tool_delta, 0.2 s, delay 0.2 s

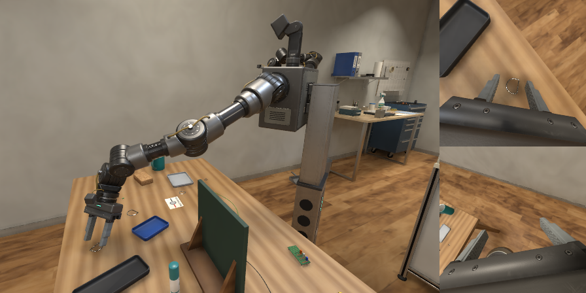R 253 92 1698, -57 79 24, 42 2 91, 110. L -386 507 603, -18 88 -44, -93 0 37, 55. Base. Camera 1397, 1 30 95, 100 -2 0

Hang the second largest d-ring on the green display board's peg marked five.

R500500500 L499501501500500500500 B500500500
